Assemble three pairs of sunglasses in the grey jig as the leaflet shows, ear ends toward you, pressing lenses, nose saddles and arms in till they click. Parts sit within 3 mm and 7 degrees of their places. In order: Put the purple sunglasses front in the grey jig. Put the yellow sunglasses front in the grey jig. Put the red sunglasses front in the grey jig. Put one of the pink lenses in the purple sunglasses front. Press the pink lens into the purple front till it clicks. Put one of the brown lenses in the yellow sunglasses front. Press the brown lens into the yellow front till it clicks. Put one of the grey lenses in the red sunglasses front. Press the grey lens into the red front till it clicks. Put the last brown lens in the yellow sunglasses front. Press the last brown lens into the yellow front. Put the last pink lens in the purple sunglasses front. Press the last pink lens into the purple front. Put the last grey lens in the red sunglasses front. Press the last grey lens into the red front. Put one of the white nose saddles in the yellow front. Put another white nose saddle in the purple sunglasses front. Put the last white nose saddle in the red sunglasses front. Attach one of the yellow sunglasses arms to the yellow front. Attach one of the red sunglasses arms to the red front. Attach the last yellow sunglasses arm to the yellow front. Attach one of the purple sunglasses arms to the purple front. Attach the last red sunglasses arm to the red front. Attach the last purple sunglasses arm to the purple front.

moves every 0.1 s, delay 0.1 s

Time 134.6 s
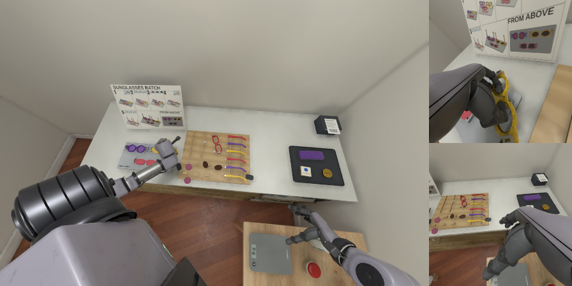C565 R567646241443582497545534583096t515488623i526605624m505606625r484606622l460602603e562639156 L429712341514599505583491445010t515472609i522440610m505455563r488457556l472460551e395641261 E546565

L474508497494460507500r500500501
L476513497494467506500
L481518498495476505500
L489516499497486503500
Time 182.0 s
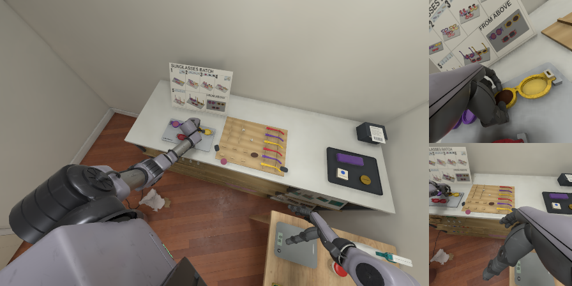C565 R569645242443582496544534583096t515488623i526605624m505606625r484606622l460602603e564639158 L471721381501600501493501400012t516472608i522436610m505456574r489460566l473462560e435647286 E546565

L500509498i500499500
L499511497
L499512497
Lt500498502
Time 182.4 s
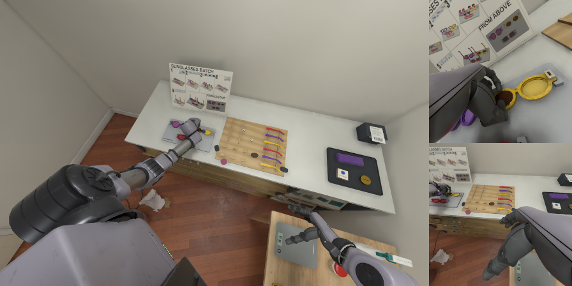C565 R569645242443582496544534583096t515488623i526605624m505606625r484606622l460602603e564639158 L471722381501600502493502400009t516470606i522437608m505457574r489460566l473462560e435647286 E546565

Li500498502
L499506496
L499502496
L499501496t500498502
Lt500498502
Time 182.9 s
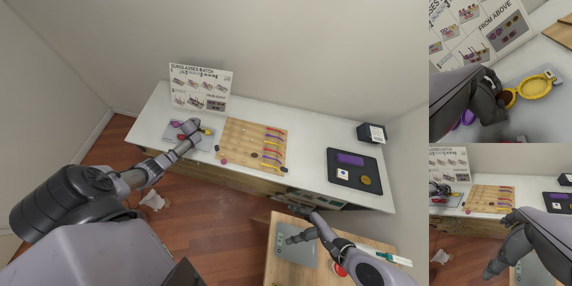C565 R569645242443582496544534583096t515488623i526605624m505606625r484606622l460602603e564639158 L471721381501600501493501400008t516468607i523435609m505457574r489460566l473462560e435647286 E546565

Lt500502501i500502500m500500499r500500499l500500499
Lm500500498r500500498l500500498
L499502499t500502500m500500498r500500497
L499498498t500503501i500500499r500500499
L499492498t500505501i500497500m500500501r500500501l500500501
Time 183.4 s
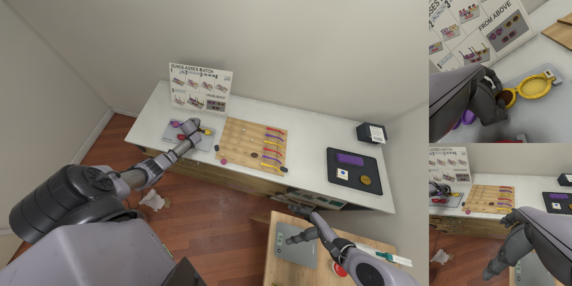C565 R569645242443582496544534583096t515488623i526605624m505606625r484606622l460602603e564639158 L471721381501600501493501400008t516469607i522436609m505456572r489460564l473462558e435647286 E546565

L500489498t500507500i501495500m500500502r500500502
L500489499t500506500
L500494499
hold
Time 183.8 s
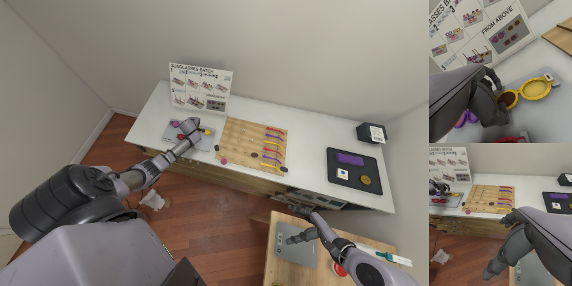C565 R569645242443582496544534583096t515488623i526605624m505606625r484606622l460602603e564639158 L471717380501600501493501400016t516475608i523432609m505457574r489460566l473462559e432647285 E546565

hold
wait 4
L500506500t500497500i500503500
L500512500499500501500t500495500i500505500
L500509500
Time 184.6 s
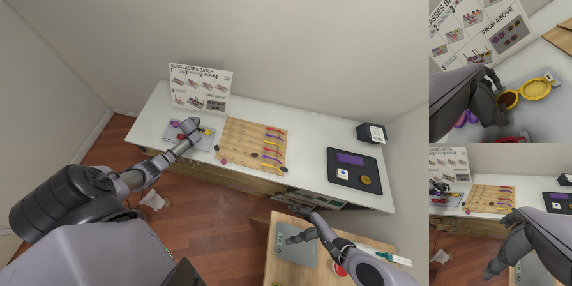C565 R569645242443582496544534583096t515488623i526605624m505606625r484606622l460602603e564639158 L471718380501600501493501400017t516476608i523432609m505456574r489460566l473462559e433647285 E546565

Li500505500
Li500504500
Lt500499500
Lt500498500
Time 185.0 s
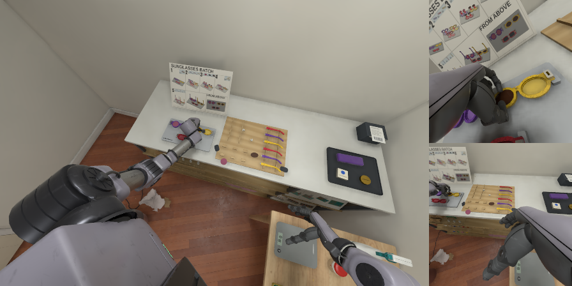C565 R569645242443582496544534583096t515488623i526605624m505606625r484606622l460602603e564639158 L470720380500600500493500400009t516471608i522438609m505456574r489460566l473462559e434647286 E546565

L500501500t500497500i500502500
L500501501t500496500
L500501502t500499500
L500500502t500500499i500501499m500500498r500500498l500500499
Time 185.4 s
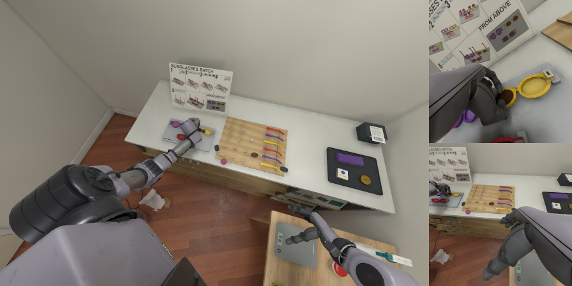C565 R569645242443582496544534583096t515488623i526605624m505606625r484606622l460602603e564639158 L471720380500600500493500400005t516468608i522440609m505456574r489460566l473462559e434647286 E546565

Lt500499500i500500501m500500501r500500501l500500501
Lt500499500i500501500m500500499r500499500l500500499
L500501500t500499500m500500499r500500499
L500504500m500500501r500500501l500500501
L500507499t500499500i500499500m500500501r500501501l500500501
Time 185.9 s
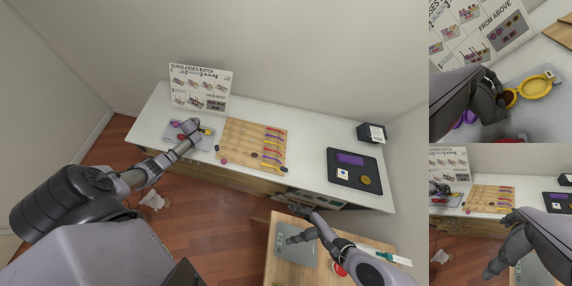C565 R569645242443582496544534583096t515488623i526605624m505606625r484606622l460602603e564639158 L470720380500600500493500400004t516467608i522441609m505456573r489459565l473462559e435647286 E546565

L500507499r500500501
L500509499i500499501
L499511498t500501501
L499511497t500499501i500500501m500500499r500500499l500500499
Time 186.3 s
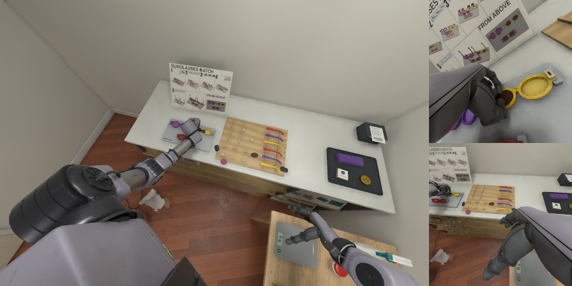C565 R569645242443582496544534583096t515488623i526605624m505606625r484606622l460602603e564639158 L471721381500600501493501400003t516467607i522442608m505457574r489460566l473462560e436647287 E546565

Lm500500498r500500498l500500498
L499508495m500500497r500500497
L499503495l500500498
L499500496m500500498
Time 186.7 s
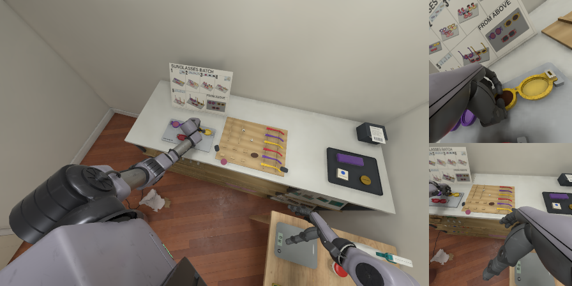C565 R569645242443582496544534583096t515488623i526605624m505606625r484606622l460602603e564639157 L471722381500600501493501400002t516467606i522443607m505456572r489460564l473462558e436647287 E546565

L499500497t500500502i500498502m500500503r500500503l500500502
hold
Lt500501501i500498502
L500500500
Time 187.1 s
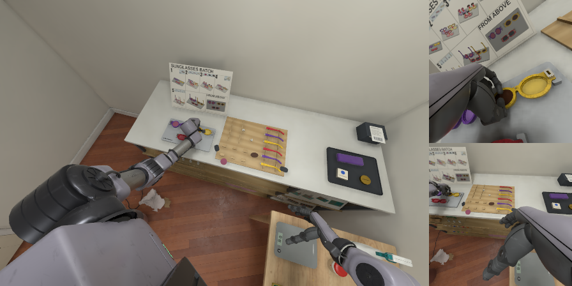C565 R569645242443582496544534583096t515488623i526605624m505606625r484606622l460602603e564639158 L471721380500600500493500400001t516465608i522442609m505457573r489460565l473462559e435647286 E546565

hold
Li500498501
hold
Li500498501
Li500498501
L500495500t500504500i501494501
L500487499t500508500i501490501
L508479492499506499500t500510500i501490499
